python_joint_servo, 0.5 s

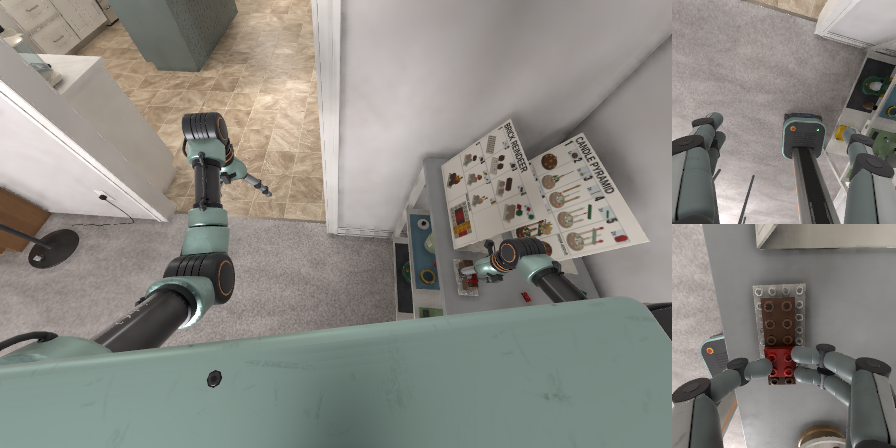R joints -21 45 90 46 -67 99, 310 -487 47, 4 0 -100, -16 -99 -1, 19, tips 0 -20 127, 12 15 128, -12 17 130. L joints 34 -1 79 -1 -113 90, 575 229 247, 0 0 -100, 0 -100 0, 126, tips 0 75 145, 12 -74 147, -12 -74 147. Torso joints 945. Base. Camera 115 -5 832, 49 -5 -87, -10 -99 0
right.servo_j([-0.368, 0.789, 1.562, 0.795, -1.162, 1.727])
right.gripper.move(0.019)
right.move_thumb(0.000, -0.020, 0.127)
right.move_index(0.012, 0.015, 0.128)
right.move_middle(-0.012, 0.017, 0.130)
left.servo_j([0.592, -0.025, 1.373, -0.022, -1.966, 1.578])
left.gripper.move(0.126)
left.move_thumb(0.000, 0.075, 0.145)
left.move_index(0.012, -0.074, 0.147)
left.move_middle(-0.012, -0.074, 0.147)
torso.move(0.945)
base.move(0.000, 0.000, 0.000)

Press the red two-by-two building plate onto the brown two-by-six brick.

right.servo_j([-0.385, 0.804, 1.586, 0.801, -1.160, 1.746])
right.move_thumb(0.000, -0.021, 0.127)
right.move_index(0.012, 0.016, 0.128)
right.move_middle(-0.012, 0.018, 0.129)
left.servo_j([0.592, -0.024, 1.377, -0.020, -1.969, 1.578])
